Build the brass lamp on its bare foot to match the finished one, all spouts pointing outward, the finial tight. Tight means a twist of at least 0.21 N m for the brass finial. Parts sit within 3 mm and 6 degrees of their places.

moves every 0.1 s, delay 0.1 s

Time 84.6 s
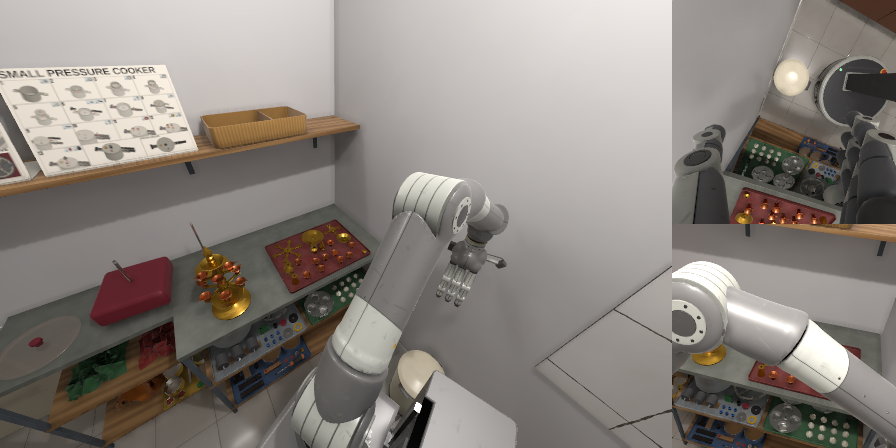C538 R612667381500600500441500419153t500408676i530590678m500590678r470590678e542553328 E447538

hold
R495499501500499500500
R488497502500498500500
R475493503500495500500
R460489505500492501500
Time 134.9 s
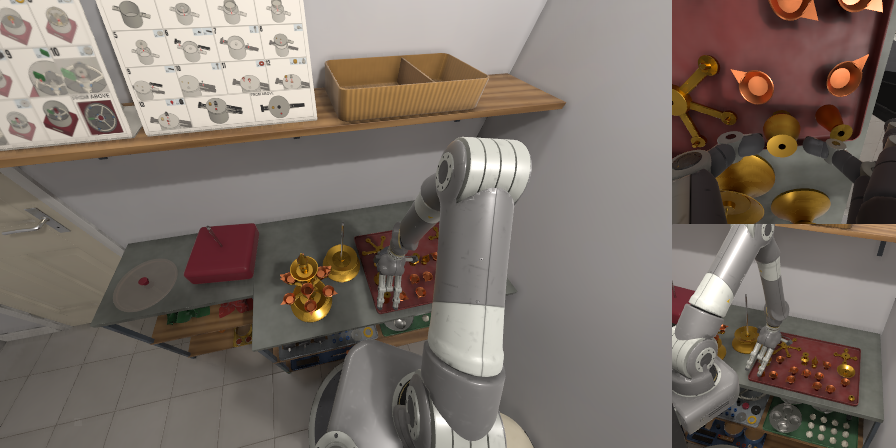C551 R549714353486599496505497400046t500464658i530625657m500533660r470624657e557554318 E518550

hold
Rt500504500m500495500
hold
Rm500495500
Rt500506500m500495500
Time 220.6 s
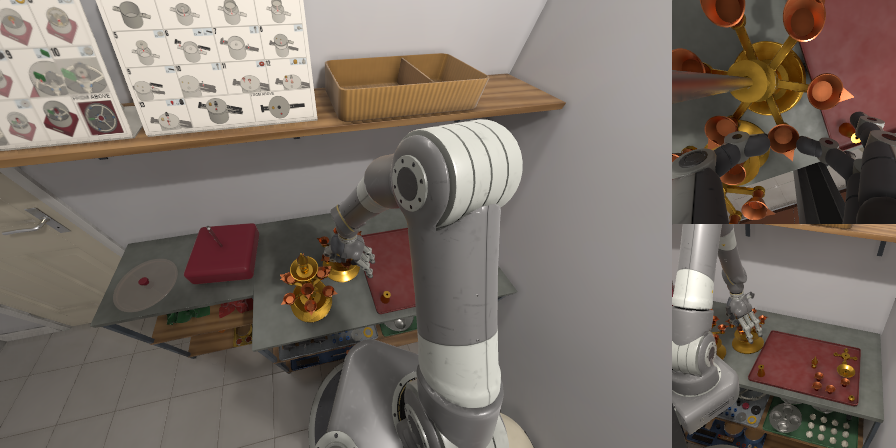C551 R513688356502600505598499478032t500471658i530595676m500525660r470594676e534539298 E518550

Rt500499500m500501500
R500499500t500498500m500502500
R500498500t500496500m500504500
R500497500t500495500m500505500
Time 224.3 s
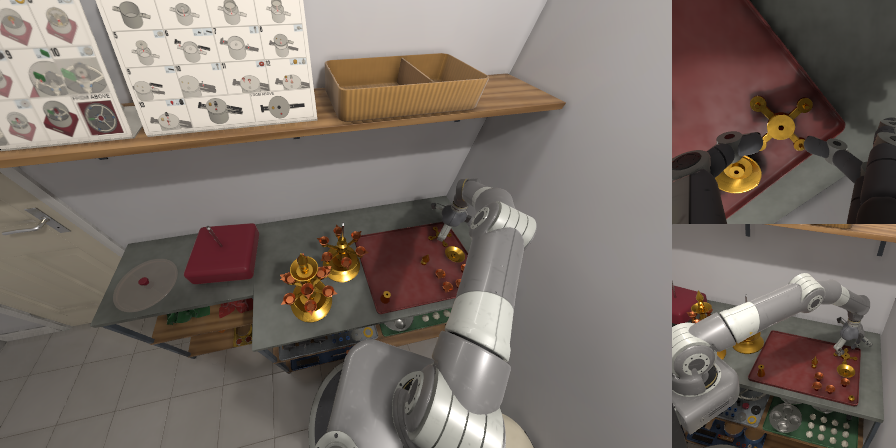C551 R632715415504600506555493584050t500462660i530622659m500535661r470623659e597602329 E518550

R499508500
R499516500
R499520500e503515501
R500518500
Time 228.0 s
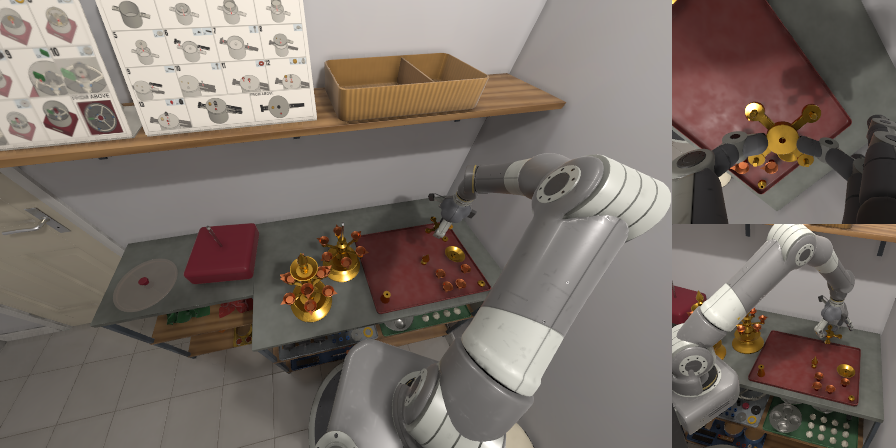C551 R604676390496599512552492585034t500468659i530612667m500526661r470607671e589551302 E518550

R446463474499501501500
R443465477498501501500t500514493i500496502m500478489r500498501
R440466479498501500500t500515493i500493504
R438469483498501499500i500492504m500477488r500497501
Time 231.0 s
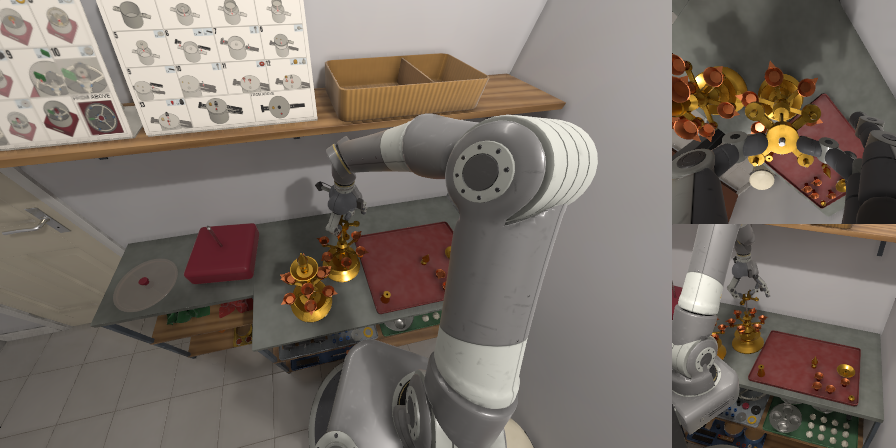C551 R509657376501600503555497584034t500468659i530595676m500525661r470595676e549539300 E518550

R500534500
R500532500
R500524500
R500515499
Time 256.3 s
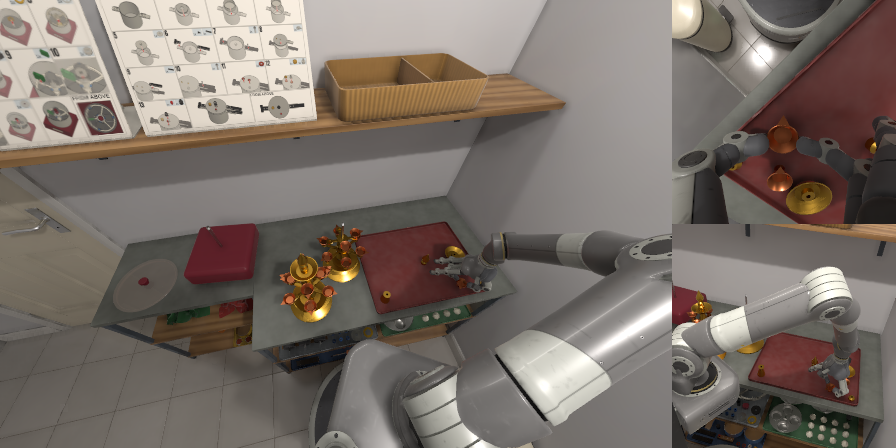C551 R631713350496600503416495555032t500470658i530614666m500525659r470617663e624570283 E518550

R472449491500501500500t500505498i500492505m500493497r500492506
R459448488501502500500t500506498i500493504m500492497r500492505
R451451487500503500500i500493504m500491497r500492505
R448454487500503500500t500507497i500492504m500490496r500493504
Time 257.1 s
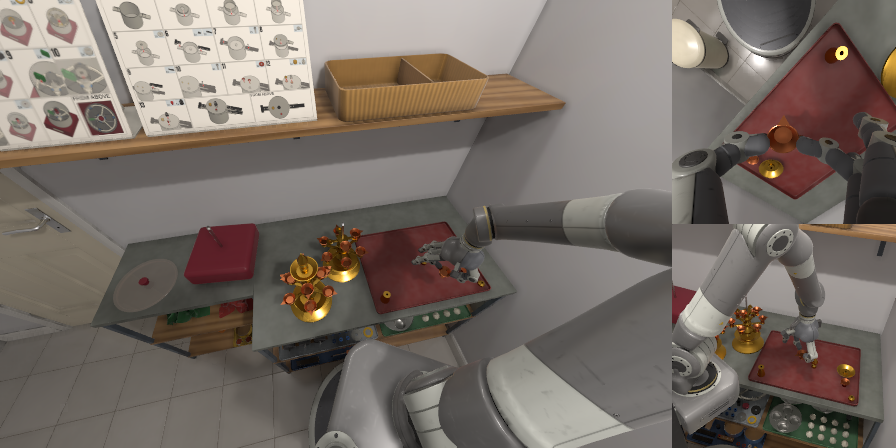C551 R591672341499600505421496562032t500471658i530597675m500525660r470599674e589533267 E518550

R439464497499506501500i500498501r500496502e452480484
R438466500499507501500e450483487
R437469505499508501500e452487491
R436471509499509501500e461492495
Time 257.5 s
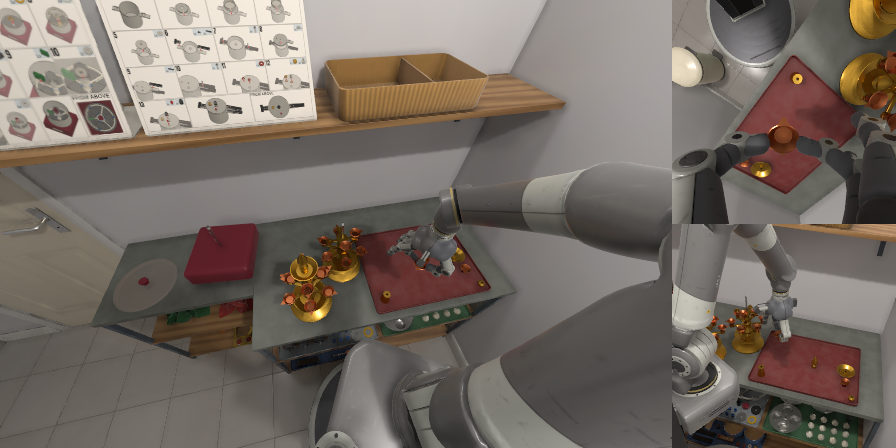C551 R564657341500600505428497570032t500471658i530596676m500525660r470595676e566525261 E518550

R436474514499510501500e478497501
R436478517499511502500e499501511
R439484521499512502500e522507526
R445489524499512502500e533514539
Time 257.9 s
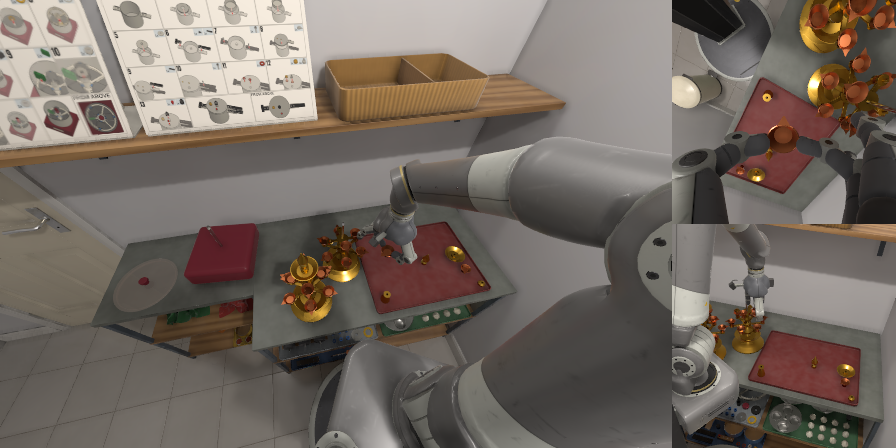C551 R537647347501600504441498581032t500471658i530596676m500525660r470595676e563526266 E518550

R449494526499512502500e532520549
R450498528500513501500e524524555
R452503529500513501500e515529559
R456510530500512501500e503529555
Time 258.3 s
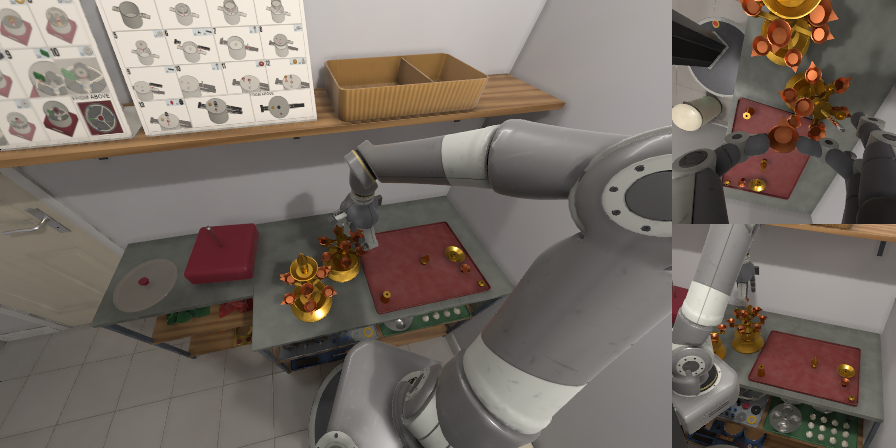C551 R515646359500600502458499591031t500471658i530596676m500525660r470595676e573536290 E518550

R459516530500512501500e488527548
R464524527501511501500e482524541
R471534523501510501500
R482535516501507501500
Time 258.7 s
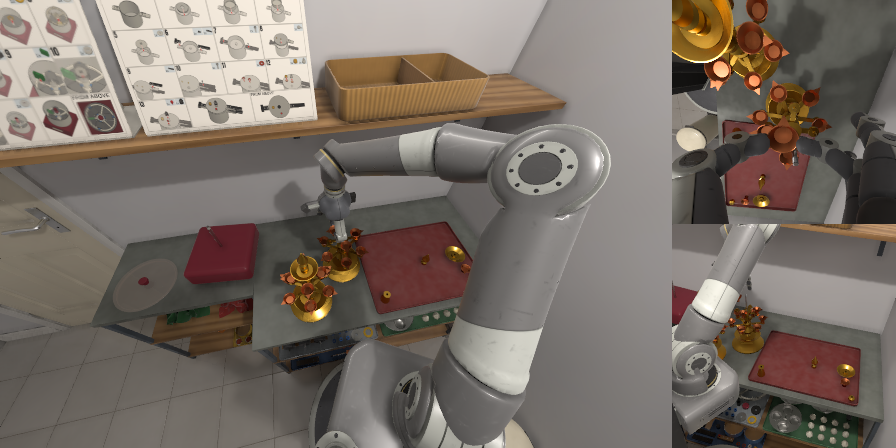C551 R499657371500600501475500597031t500471658i530596676m500525660r470595676e566548310 E518550

R493527507
R500514501
R501504499
hold
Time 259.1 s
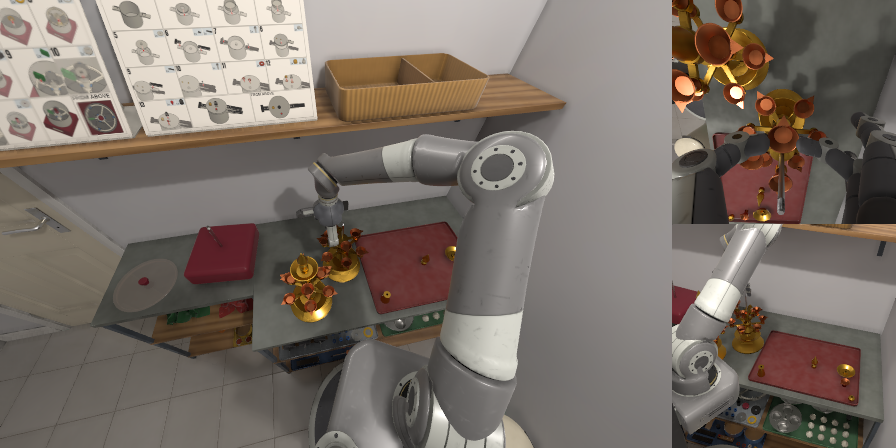C551 R496665373500600501477499597031t500471658i530596676m500525660r470595676e564552315 E518550

hold
R501500500
hold
hold
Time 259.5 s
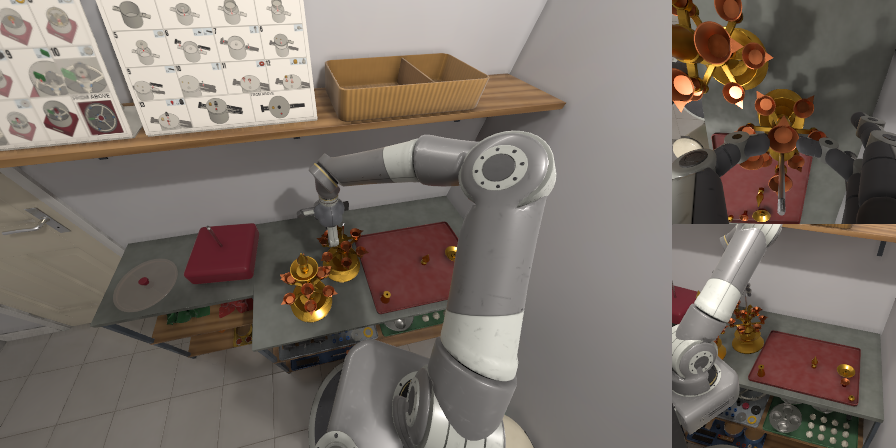C551 R497665373500600502477498597031t500471658i530596676m500525660r470595676e564552314 E518550

hold
R500504500500501501500
R500508500500502501500
R501511500499502500500
R500510500
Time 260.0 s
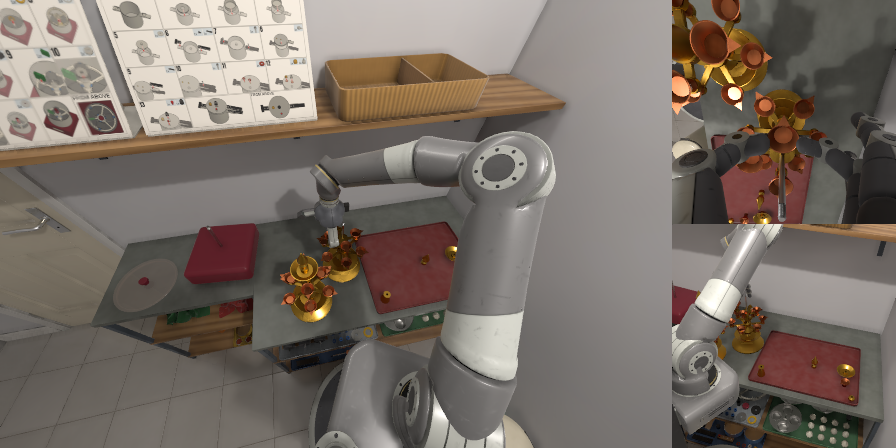C551 R497668373499600501479498598031t500471658i530596676m500525660r470595676e564553316 E518550

R500505500
hold
hold
R500500500
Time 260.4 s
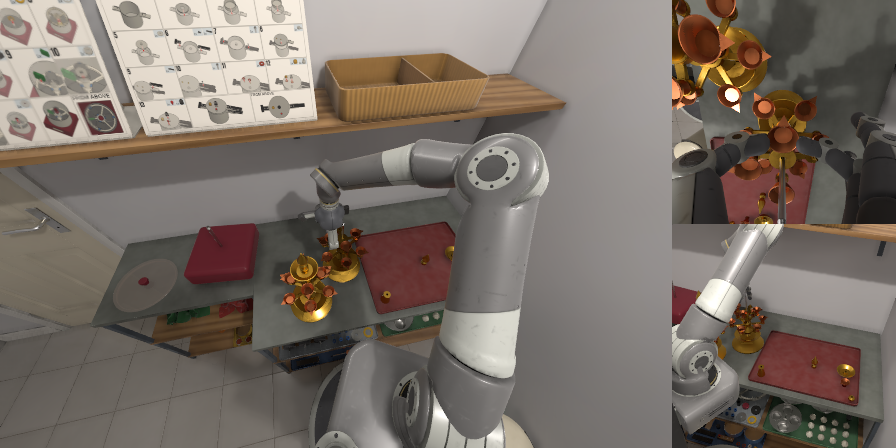C551 R497670373499600501479499598031t500471658i530596676m500525660r470595676e564554316 E518550

Rt500505498m500492496
Rt500502499m500497499
R500499500t500499500m500501500
R500498500t500498500m500502500
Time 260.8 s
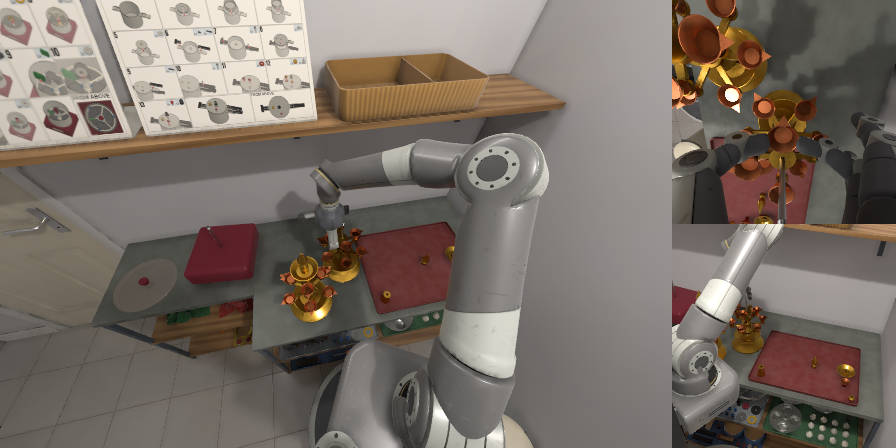C551 R497670373499600501479499598031t500471658i530596676m500525660r470595676e564554316 E518550

Rt500496500m500504500
R500498500t500495500m500505500
R500497500t500494500i500514493m500507500r500514493
R499492500i500520489r500520489
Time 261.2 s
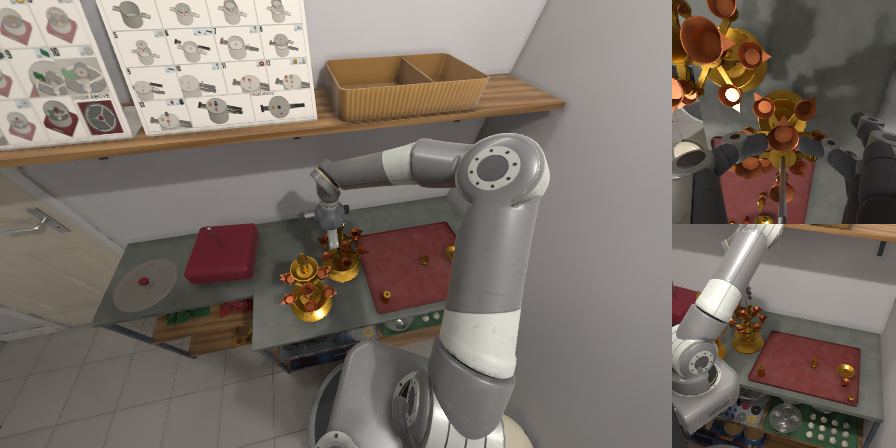C551 R497669373499600501479499598040t500467658i530596676m500530660r470595676e564554316 E518550

R498484499i500519488r500522486
R502470495500498500500t500499500i500514490r500515489e505488486
R509460490500495500500i500510492r500510492e510481477
R525459484501491499500i500507494r500506495e516476467
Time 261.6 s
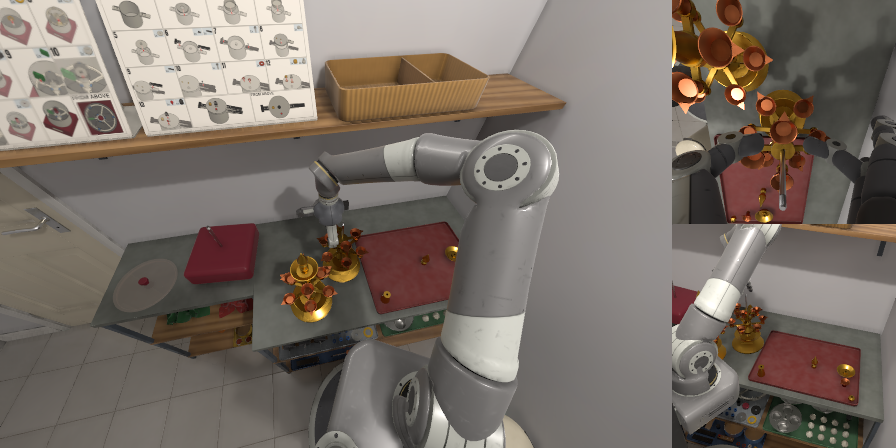C551 R497659371499600501477499597047t500464658i530619662m500534660r470619661e567548309 E518550

R540465480501488499500r500504497e521473458
R553475478500486499500i500502498e513469448
R561485478499485499500r500501499e498467441
R564495479499485499500i500501499e486471444
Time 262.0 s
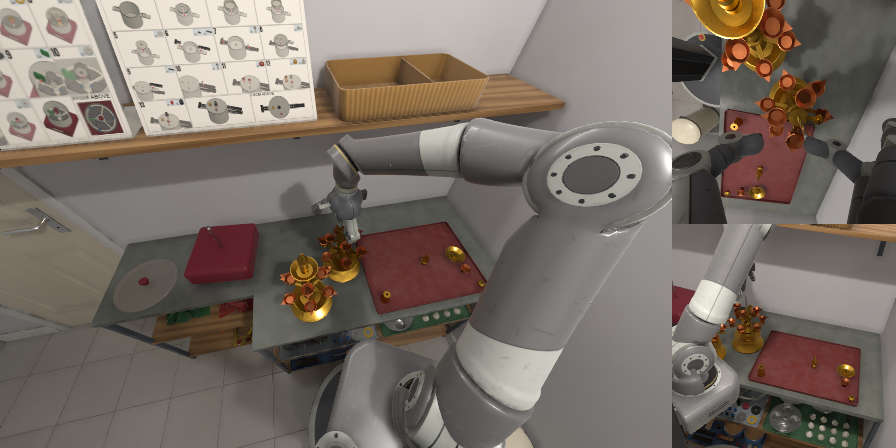C551 R516646363500600503459497591047t500464658i530624658m500534660r470625657e571534286 E518550

R566501482499486499500e481478453
R568506486500488500500e490487466
R568511489500488500500
R567515491500489500500
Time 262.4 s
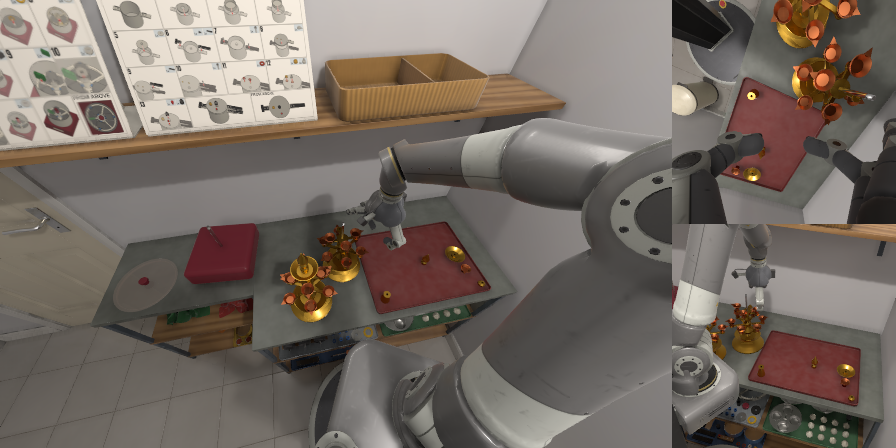C551 R545647356499600504441496580047t500464658i530624657m500534660r470624657e568528270 E518550

R565518493500490500500
R564521495499491499500
R564523498499491499500
R564525502500492500500
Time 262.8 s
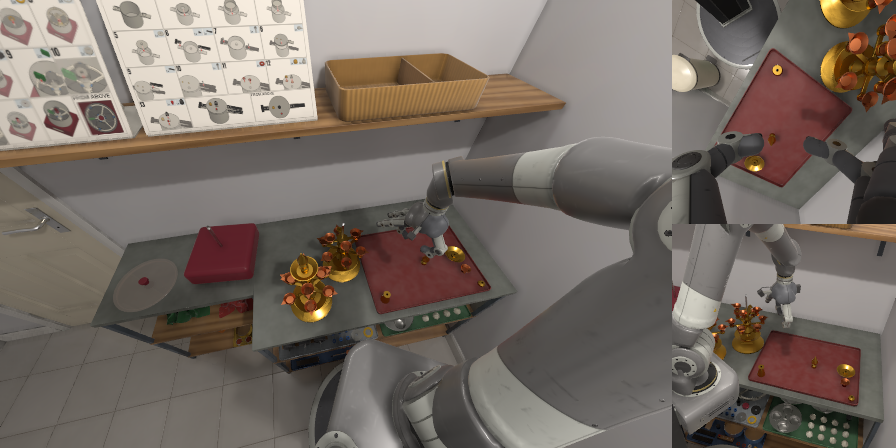C551 R574655354498600503429496570047t500464658i530625657m500534660r470625657e580531271 E518550

R563527503501493500500e543520508
R561528505501494500500e543524509
R560530508500495499500e541527512
R558533511500495499500
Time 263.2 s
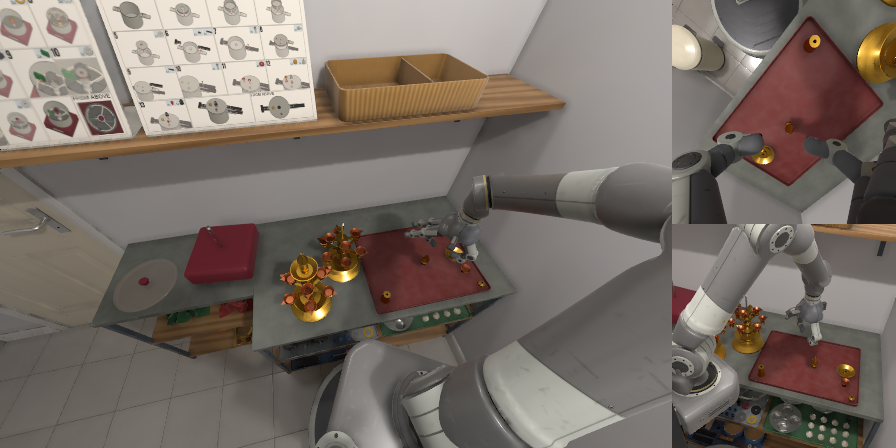C551 R601667356496600503421495562047t500464658i530625657m500534660r470625657e600542275 E518550

R556534513500496500500
R555536514501496500500
R553539516501497499500
R549542517501498499500
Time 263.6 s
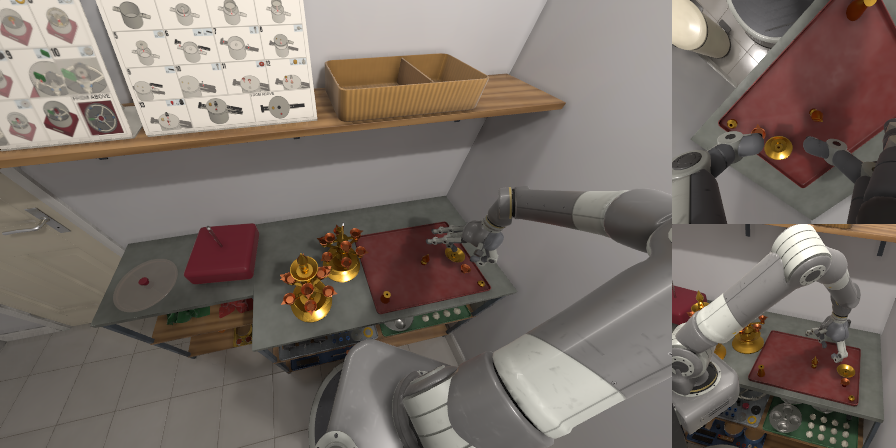C551 R626683361494600502417494556047t500464658i530625657m500534660r470625657e616558282 E518550

R544545518501498499500
R533547514
R520546510
R508535506
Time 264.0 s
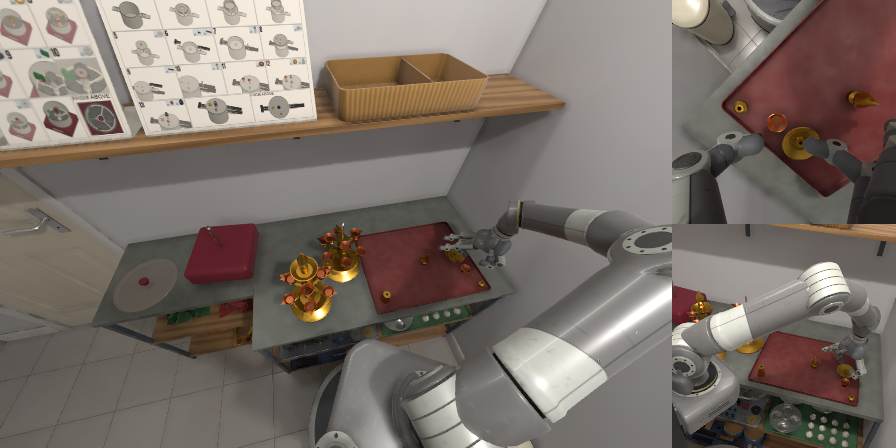C551 R643703367494600502416494554047t500464658i530625657m500534660r470625657e625577291 E518550

R501522503
R499509501
R499502501
hold
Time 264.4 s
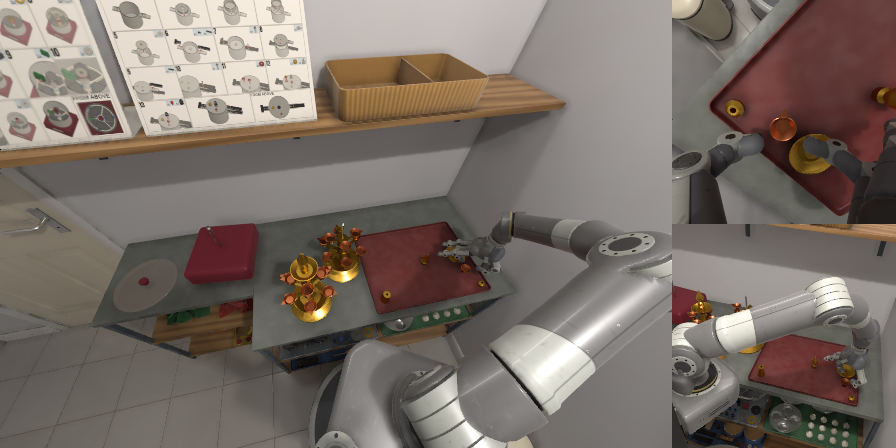C551 R644712368495600503416494554047t500464658i530625657m500534660r470625657e626581293 E518550

hold
hold
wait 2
R499508501e503507500
R499516501
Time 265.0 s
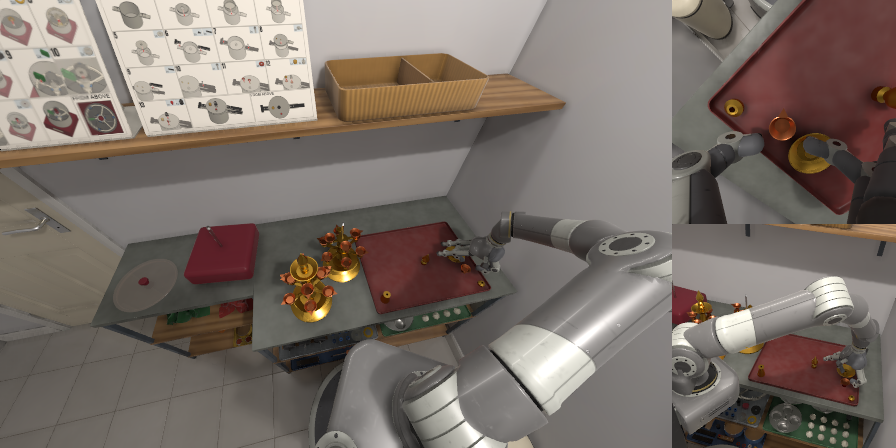C551 R644712368495600503416495554047t500464658i530625657m500534660r470625657e626582293 E518550

R499520500
R500518500
R499511500
hold
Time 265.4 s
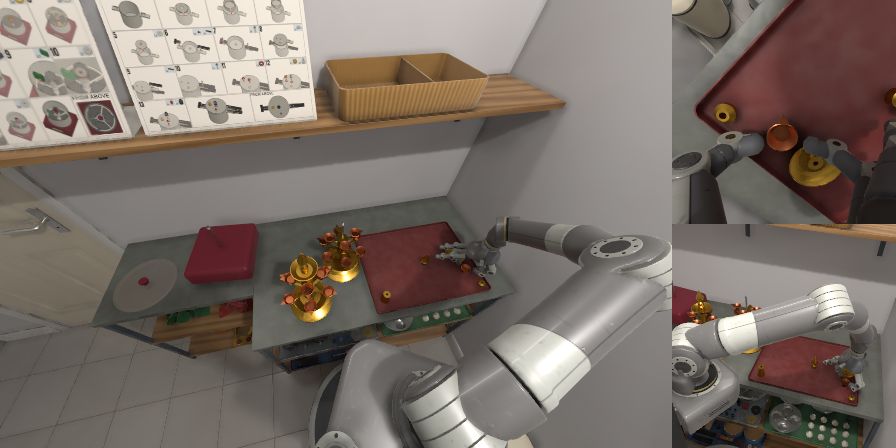C551 R644720369495600503416494554047t500464658i530625657m500534660r470625657e627587294 E518550

hold
Rt500503500m500496500
Rt500504500m500495500
Rm500495500
Rt500506500m500495500
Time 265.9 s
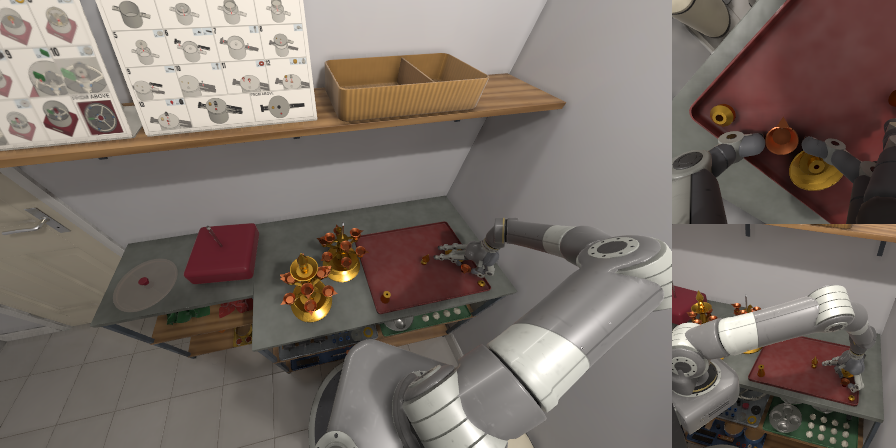C551 R644720369495600503416494554041t500466658i530625657m500530660r470625657e627587294 E518550

Rt500506500m500495500
Rt500502500m500495500
Rt500501499i500499501m500497498r500499501
Rt500501498i500494505m500495497r500494505
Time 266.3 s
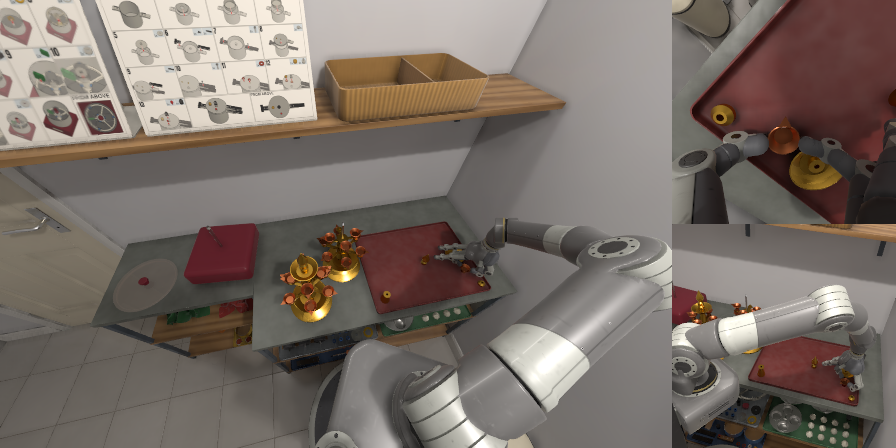C551 R644720369495600503416494554035t500469658i530625657m500528661r470625657e627586294 E518550

R500500500i500493506m500496498r500493506
R500494499t500503499i500492506m500496499r500492506
R499485499i500493505r500493505
R493476498t500504500i500493505m500496500r500493505
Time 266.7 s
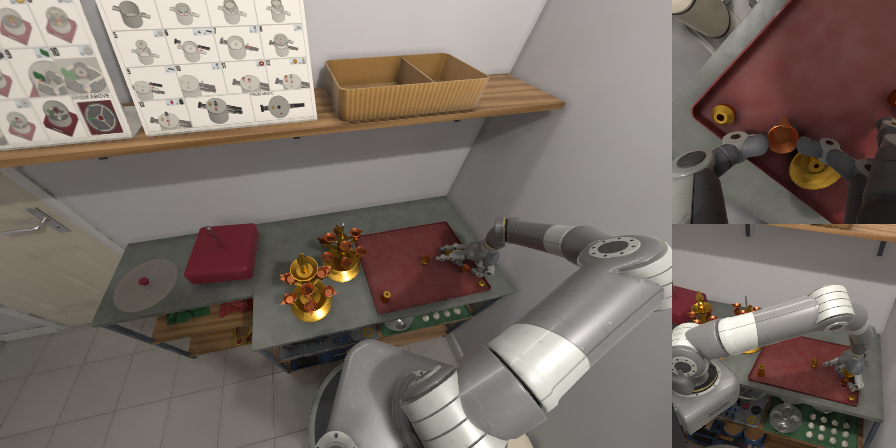C551 R644718368495600503416494554032t500470657i530617663m500525659r470617663e627584293 E518550

R484470495499501500500t500504499i500494504m500495499r500493505
R467468493498505501500t500505499i500494504m500494498r500493505
R450471493497510502500t500505498i500493504m500492497r500492505
R441476502496520503500t500506498i500493504m500491497r500493504e477472506
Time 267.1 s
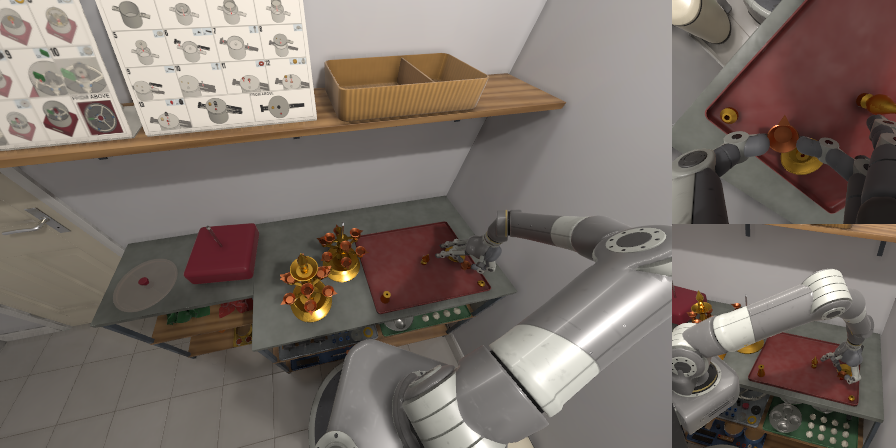C551 R633705366495600502419495559032t500471658i530609668m500525660r470608669e620570291 E518550

R441480513495531504500i500493504m500490496r500494503
R446483524496540504500t500507498i500494504r500494503
R452484532497545504500t500507497i500494504r500493503
R457484535498546504500i500494503r500494503
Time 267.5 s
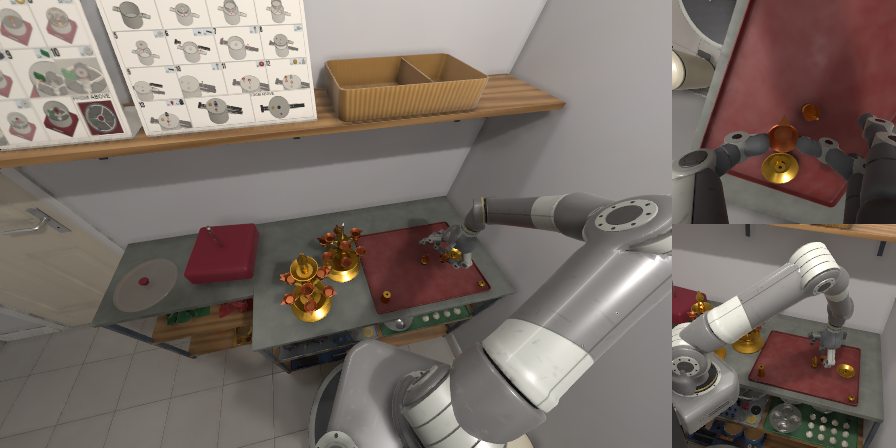C551 R609697373491600500459496591031t500471658i530601673m500525660r470600673e608563299 E518550

R460485534499545503500
R460484531500544502500i500496501m500489495r500498501
R457483528500542501500
R453481526500540500500e461486513
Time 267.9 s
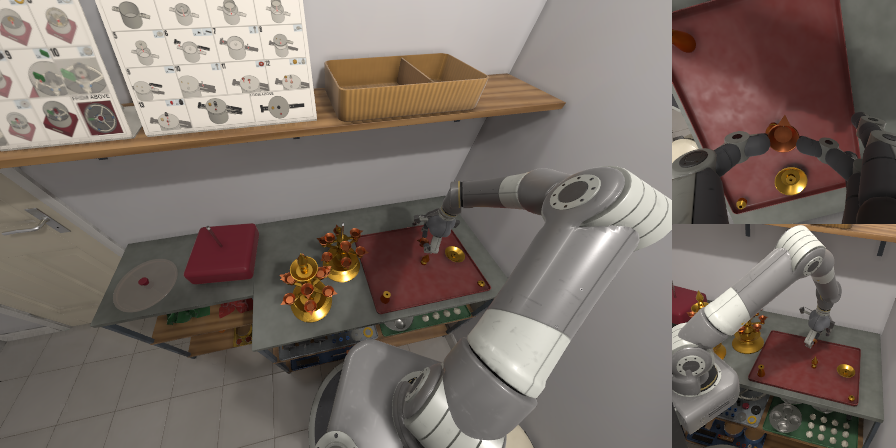C551 R590690387489599506526497596031t500471658i530595676m500525660r470596676e593558307 E518550

R446479522499538499500
R441478516499536499500
R437477510499532499500
R436477505498527499500
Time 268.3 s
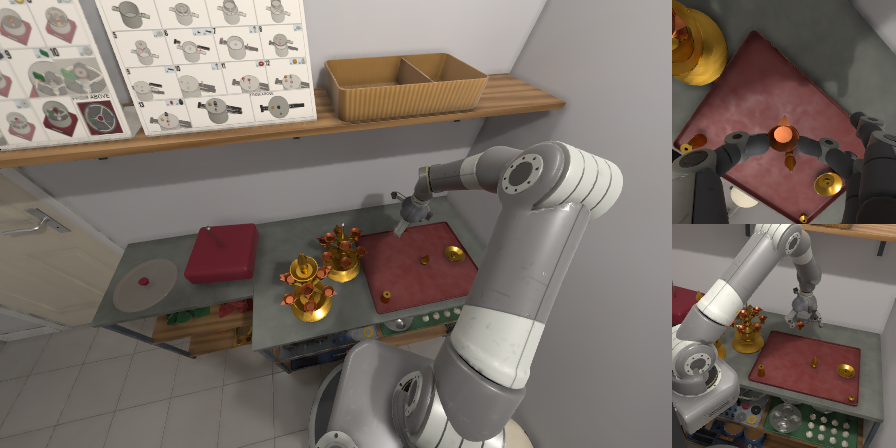C551 R566681396495599509575498567031t500471658i530595676m500525660r470595676e571551311 E518550

R436478500497522498500
R436479496497519498500
R436480493497515499500
R437481490497513499500e470495496
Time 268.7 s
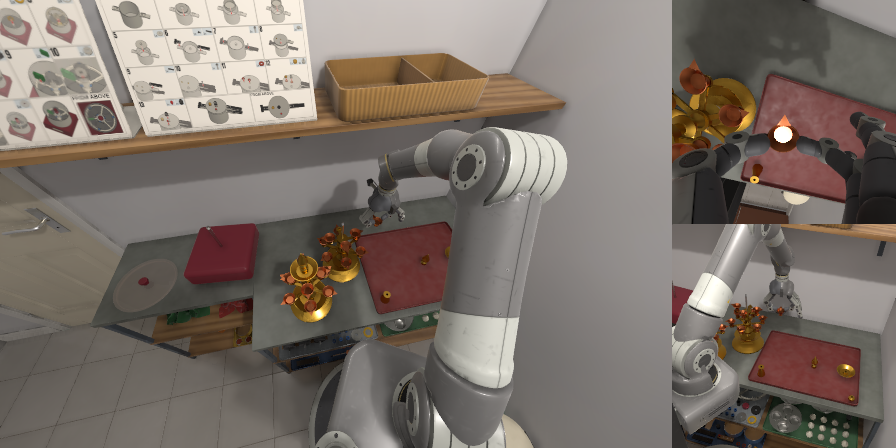C551 R538671395500600506592498538031t500471658i530595676m500525660r470595676e553547310 E518550

R440483488497510499500
R445485487497507500500
R457489488497504500500
R470494491498502500500
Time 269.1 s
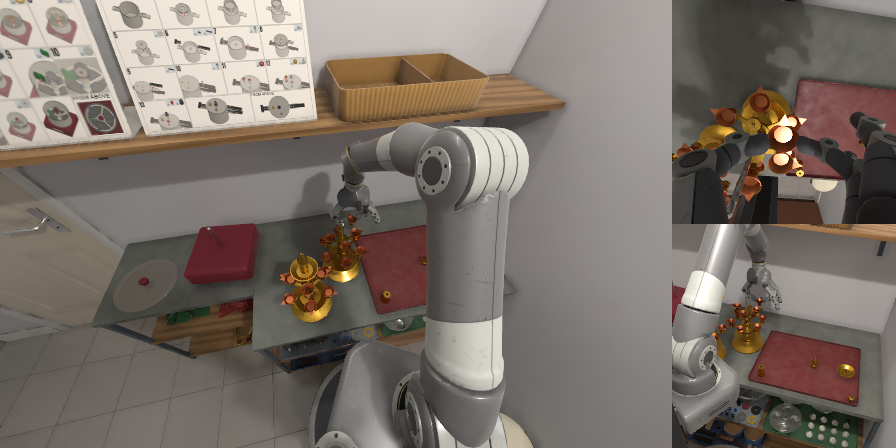C551 R512664389501600502597498525031t500471658i530595676m500525660r470595676e542546308 E518550

R485501495
R495506498
R500505500
hold
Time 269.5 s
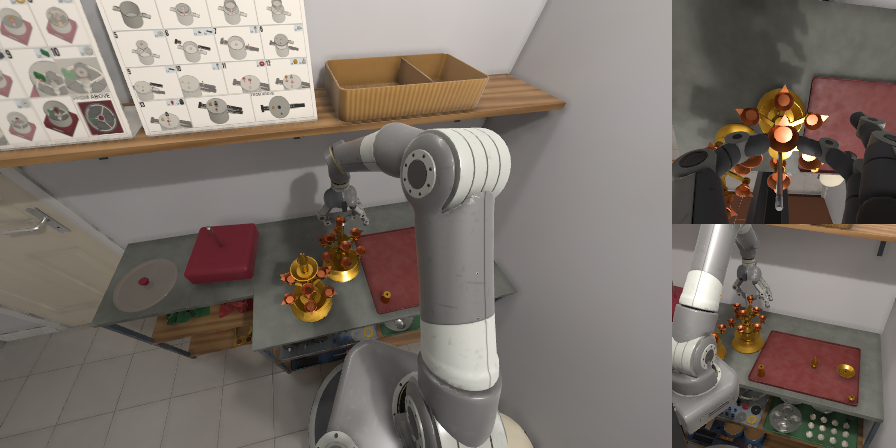C551 R506665387502600500597498524031t500471658i530595676m500525660r470595676e540546309 E518550

hold
hold
hold
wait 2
R500505499
